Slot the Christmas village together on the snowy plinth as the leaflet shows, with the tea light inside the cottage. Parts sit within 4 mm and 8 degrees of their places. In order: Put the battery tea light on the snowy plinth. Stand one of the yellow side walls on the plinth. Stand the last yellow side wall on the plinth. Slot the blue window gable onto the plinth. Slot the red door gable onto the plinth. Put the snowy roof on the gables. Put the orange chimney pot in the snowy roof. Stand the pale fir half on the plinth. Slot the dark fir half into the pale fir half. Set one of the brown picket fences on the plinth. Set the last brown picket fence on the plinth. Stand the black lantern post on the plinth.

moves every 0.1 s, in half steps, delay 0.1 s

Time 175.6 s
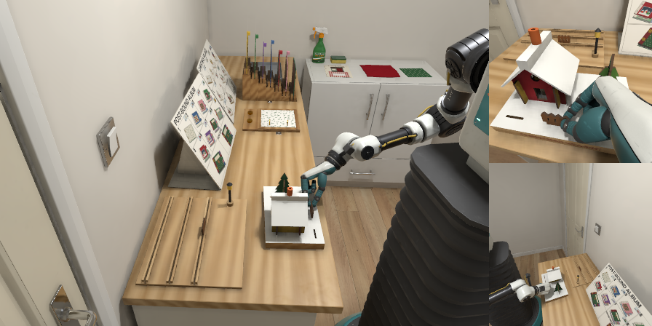C535 R554689467490578438401498513000t515540624i516554626m507545563r490543556l478542551e661634505

R498500496502496504500
R498500496503496506500
R499504499503498503500
R498504496506500500500
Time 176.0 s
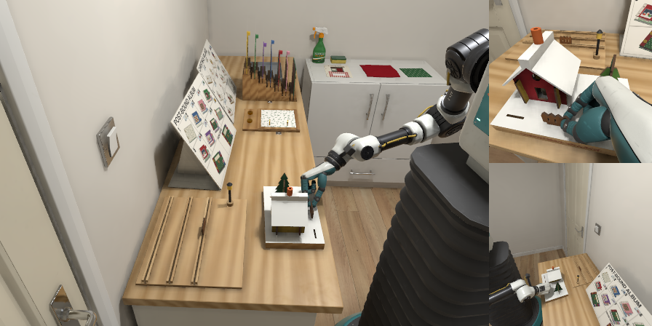C535 R554689467489578438401495511000t516540624i516554626m507545563r490543556l478542551e661634505

R498504496t501512496i502486495
R498500496503500500500
R499500499
hold
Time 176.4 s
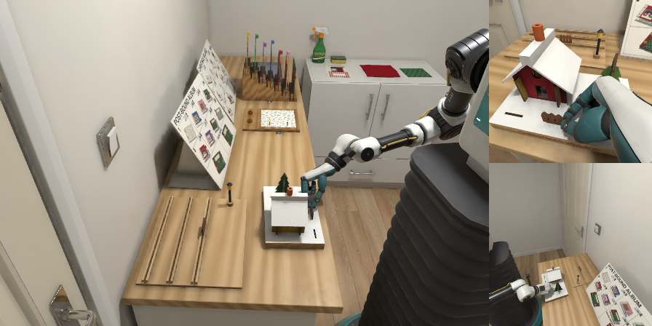C535 R554690467489580440401495511000t515540624i516554626m507545563r490543556l478542551e661635503

hold
Rt501511496i502489495
Rt501505499i501495499
Rt500499500i500501500
Rt500497500i500503500
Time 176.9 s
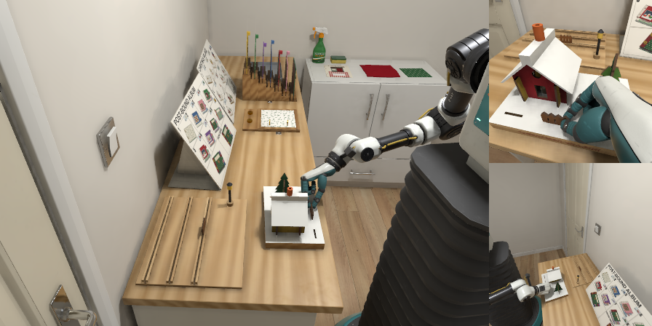C535 R554690467489580441401495511000t515540624i516554626m507545563r490543556l478542551e661635503

Rt500495500i499504500
Rt500486499i499514499m500500502r500498504l501498502
Rt500476499i499525499m500499507l500499503
Rt500476500i499524500m500500505r500498507l501498506
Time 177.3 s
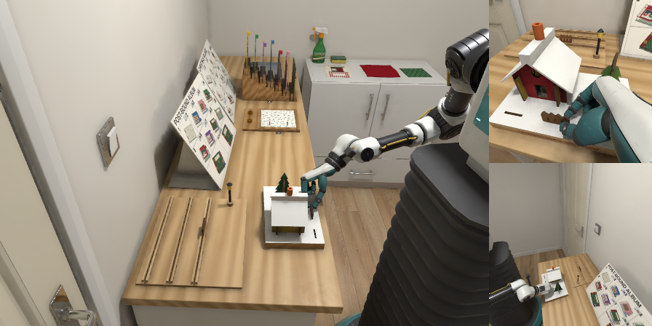C535 R554690467489580441401495511003t515534625i516559626m507545563r490543556l478542551e661635503

Ri500516500m500500506l500499504
Rm500500505
Rr500500502l500500502
Rm500499503r500500502
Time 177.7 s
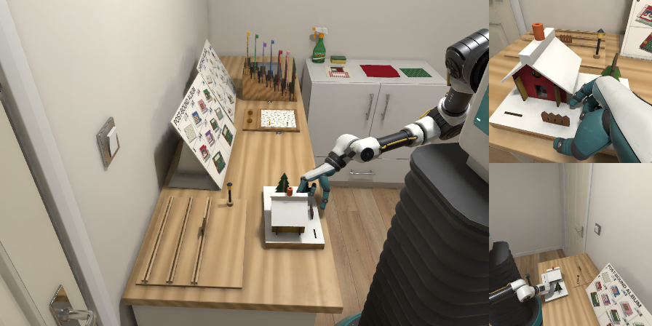C535 R554690467489580441401495511038t515511625i515583626m507544571r490541563l478540557e661635503

R499496499r500500502
R500480511r500500502l500500501
R504458528
R498436540506496500500
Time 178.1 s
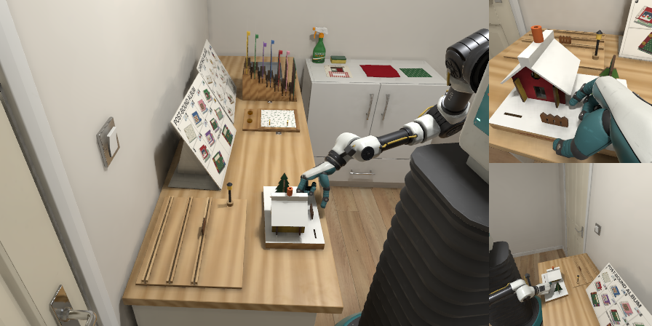C535 R554688468489580441401495511039t515510625i515584625m507543574r490541565l478540558e661634505

R489424544510490498500l501500501
R473422535514484500500
R457430520518476498500l501499501
R445442503523472499500
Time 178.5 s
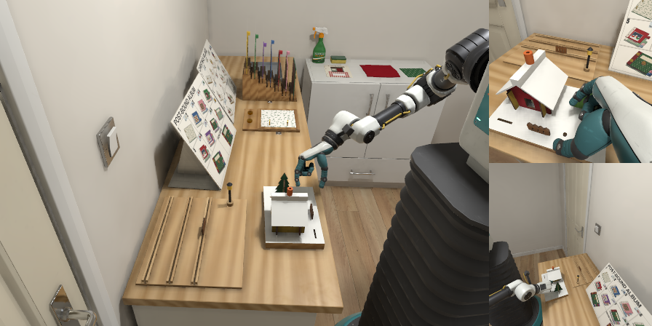C535 R552675477494584446400495503039t515510625i515584625m507543574r490541566l479540559e655617525

R439454495527470501500
R440466491528468502500
R440474488527468503500
R443478488526468505500
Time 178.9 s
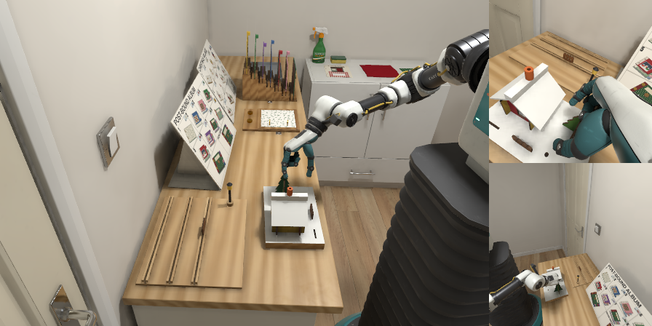C535 R541667477503592461402496482039t515510625i515584625m507543574r490541566l479539560e641617527

R443482488524468506500
R443486491526468508500
R445490492524470509500
R447490495526470510500
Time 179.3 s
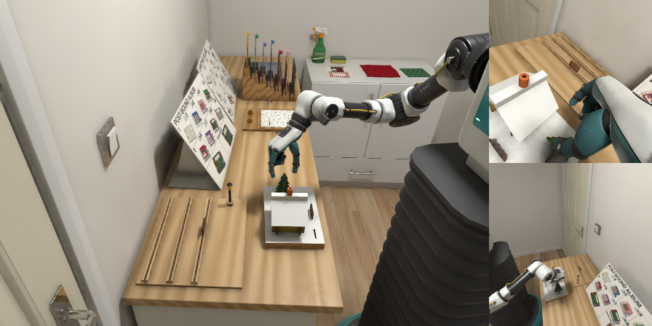C535 R530665476506597477408496461039t515510625i515584625m507543574r490541566l479539560e629631514

R449492499524468512500
R450494500523468513500
R452496504523468513500
R452496507522470515500
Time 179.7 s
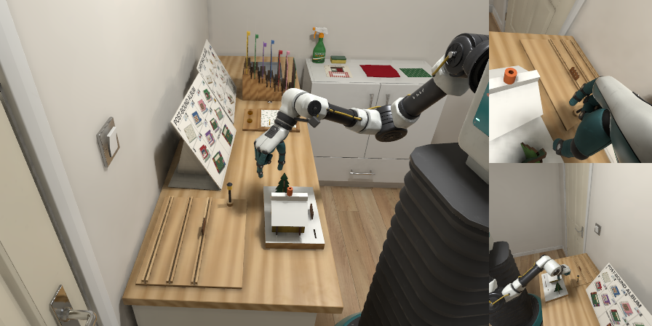C535 R520664476501600493419497442039t515510625i515584625m507543574r490541566l479539560e616638502

R454498511522470518500
R454500514520468519500
R457502517520468519500
R458502518518470519500
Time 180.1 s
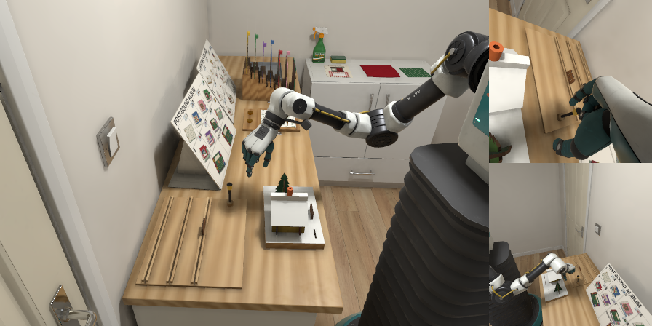C535 R510664480490599506433498426039t515510625i515584625m507543574r490541566l479539560e607638496

R460504517516470521500
R467502515513474518500
R482500508
hold
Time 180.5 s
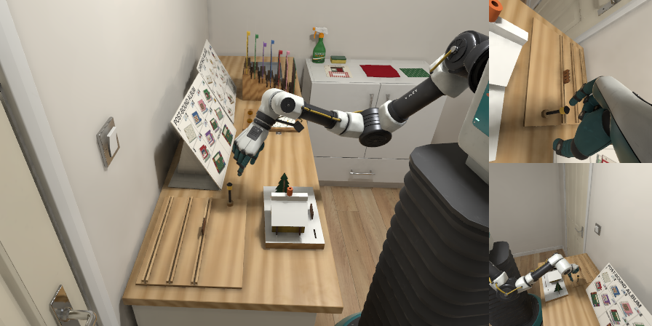C535 R502665483476596513448498415039t515510625i515584625m507543574r490541566l479539560e601637494

hold
hold
hold
hold
R504496498
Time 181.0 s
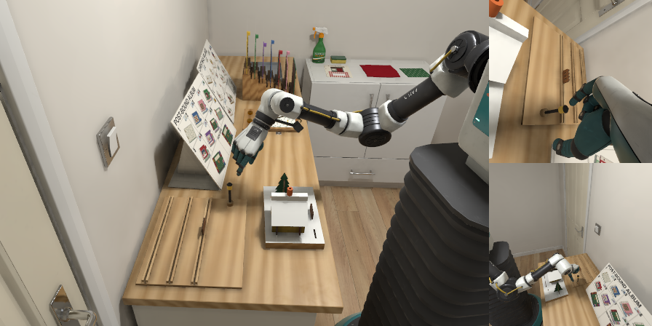C535 R502665483476596513448498415039t515510625i515584625m507543574r490541566l479539560e601636494

R506496500
hold
hold
hold
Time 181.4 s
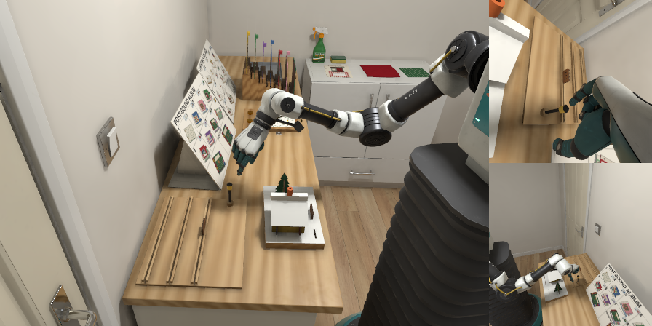C535 R503665484476596513448498415039t515510625i515584625m507543574r490541566l479539560e601636494

B502503503
B507514514
B513529529
B517540539
B519542541
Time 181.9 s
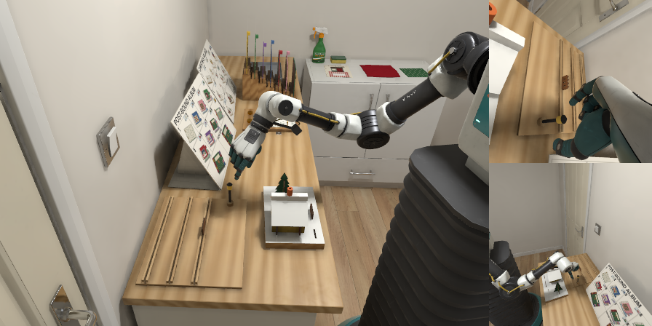C535 R499665475475596511451498413039t515510625i515584625m507543574r490541566l479539560e597636487

B516535535
B510520521
hold
hold
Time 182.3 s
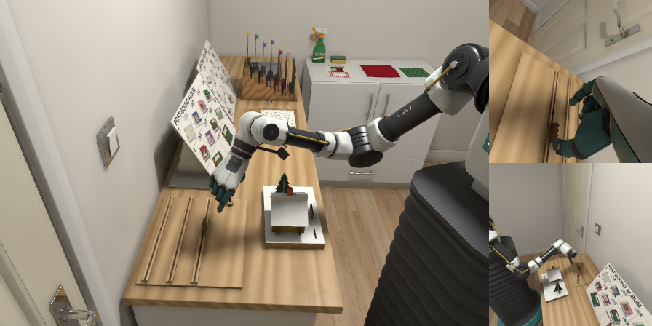C535 R488665441475596511460500408038t515510625i515584625m507543574r490541566l479539560e585636468

hold
hold
hold
hold
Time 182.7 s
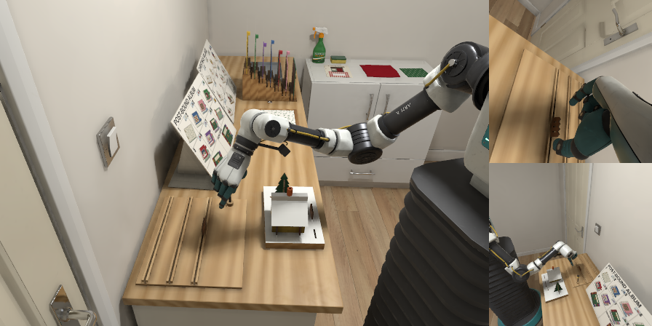C535 R489666446474596509460498408039t515510625i515584625m507543574r490541566l479539560e586636469

hold
hold
hold
R503496503
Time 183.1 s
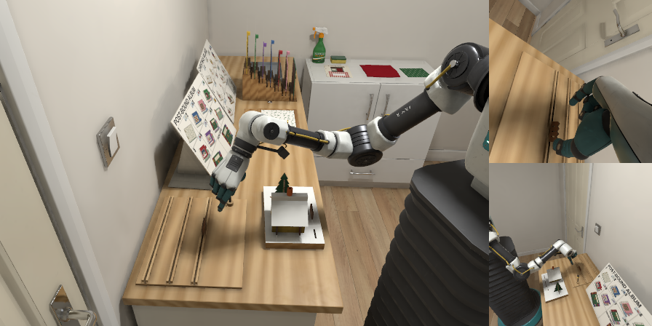C535 R489665444474596510460499408039t515510625i515584625m507543574r490541566l479539560e585636468

hold
R491508497503494506500
R476526499505484513500
R463542504506474520500
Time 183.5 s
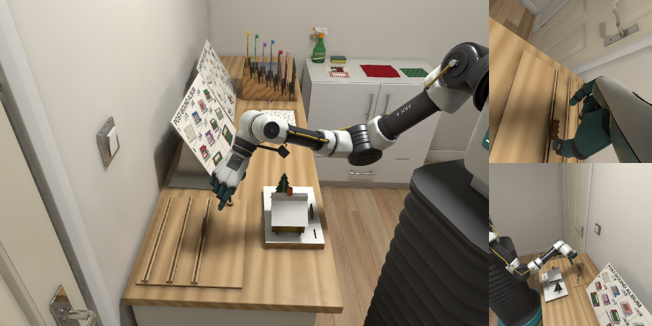C535 R488666445473596510461498408039t515510625i515584625m507543574r490541566l479539560e585636468

R456548506508470524500
R456550508506470525500
R455550507505470527500
R459546508504472525500
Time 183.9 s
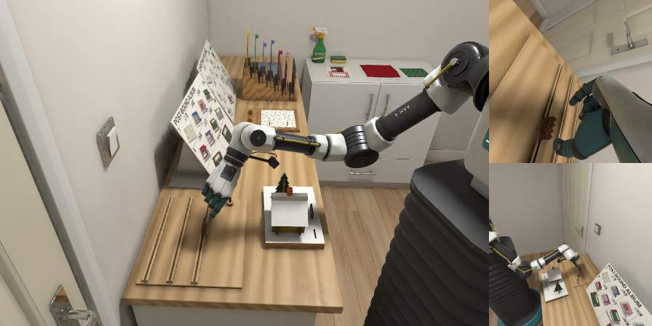C535 R480675446459591508478498402039t515510625i515584625m507543574r490541566l479539560e581635464

R463542507504474523500
R476526505502482516500
R489510500
hold
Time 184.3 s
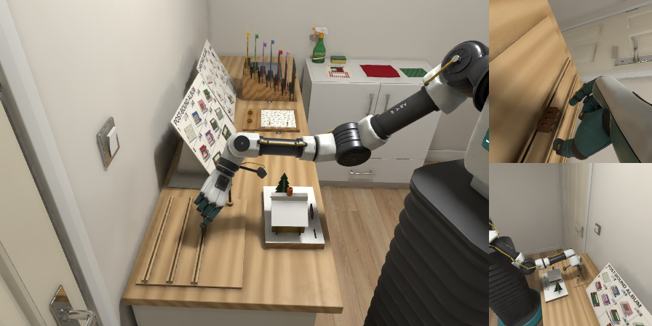C535 R472684447446584501495498400039t515510625i515584625m507543574r490541566l479539560e575631462

R504496498
hold
hold
R506510497501500501500
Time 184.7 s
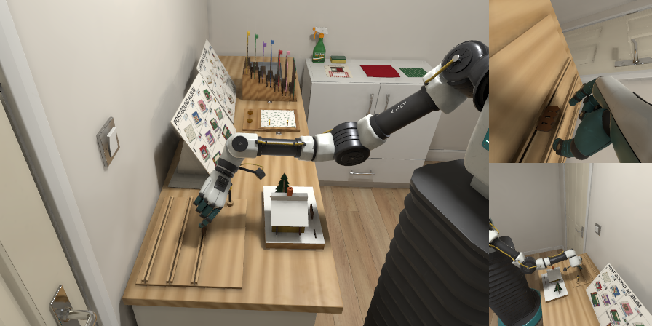C535 R471684447445583501496498400039t515510625i515584625m507543574r490541566l479539560e574631462

R507520496500500503500
R507524496
R504516498
R504516498
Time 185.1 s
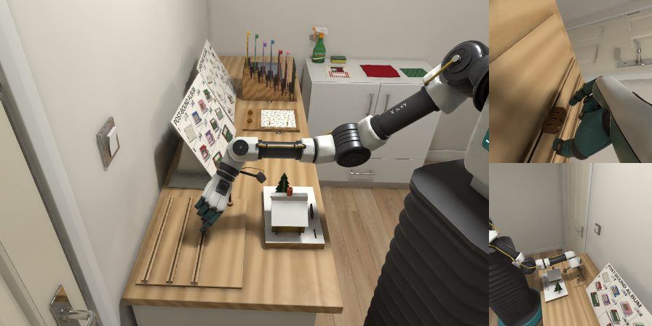C535 R472687447444583501496498400039t515510625i515584625m507543574r490541566l479539560e575632461

R504520498
R501520499
R501514499
hold
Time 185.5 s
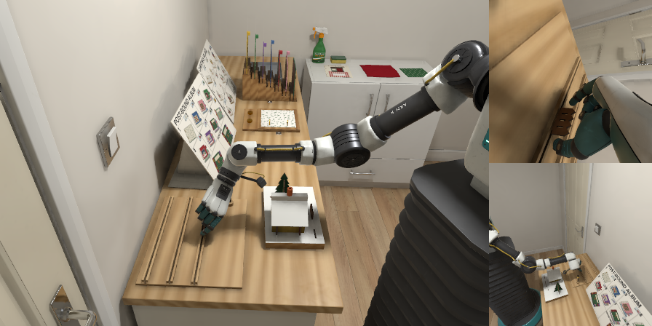C535 R472692447444583501496498400039t515510625i515584625m507543574r490541566l479539560e574632460

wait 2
R503496500
hold
R501496499
hold
